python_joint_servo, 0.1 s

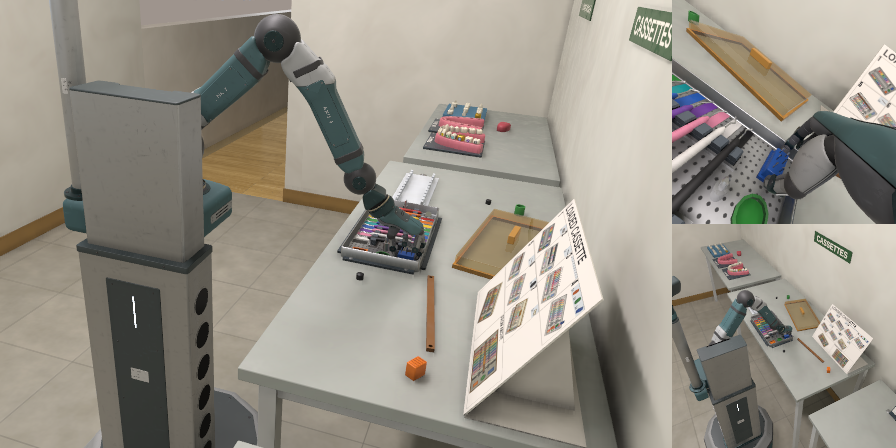R joints 79 35 117 -13 14, 186 -545 28, 16 -6 -98, -1 -100 6, 22, tips 15 21 124, 15 72 125, 7 45 63. Torso joints 616. Base. Camera -1078 -663 656, 89 21 -41, 26 -96 7
arm.servo_j([1.384, 0.606, 2.037, -0.225, 0.246])
arm.gripper.move(0.022)
arm.move_thumb(0.015, 0.021, 0.124)
arm.move_index(0.015, 0.072, 0.125)
arm.move_middle(0.007, 0.045, 0.063)
torso.move(0.616)
base.move(0.000, 0.000, 0.000)

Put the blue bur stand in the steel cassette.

arm.servo_j([1.384, 0.609, 2.038, -0.230, 0.246])
arm.gripper.move(0.025)
arm.move_thumb(0.015, 0.018, 0.124)
arm.move_index(0.015, 0.075, 0.125)
arm.move_middle(0.007, 0.044, 0.063)
